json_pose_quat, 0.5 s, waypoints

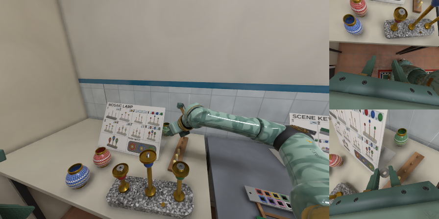R 576 -371 177, 71 -4 -71, -4 -100 2, 26. L 483 97 180, 23 -45 -86, -89 -46 0, 45. Base. Head -36 20. Camera 202 -55 481, 76 -55 -34, -59 -81 0
{"right": {"position": [0.576, -0.371, 0.177], "rotation": [0.015, 0.924, -0.015, 0.382], "gripper": 0.026}, "left": {"position": [0.483, 0.097, 0.180], "rotation": [0.138, 0.825, -0.501, 0.222], "gripper": 0.045}, "base": [0.000, 0.000, 0.000], "head": [-0.628, 0.350]}

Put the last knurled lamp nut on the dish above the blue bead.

{"right": {"position": [0.504, -0.282, 0.227], "rotation": [-0.105, 0.886, 0.264, 0.367], "gripper": 0.016}, "left": {"position": [0.483, 0.097, 0.181]}, "base": [0.000, 0.000, 0.001], "head": [-0.626, 0.351]}
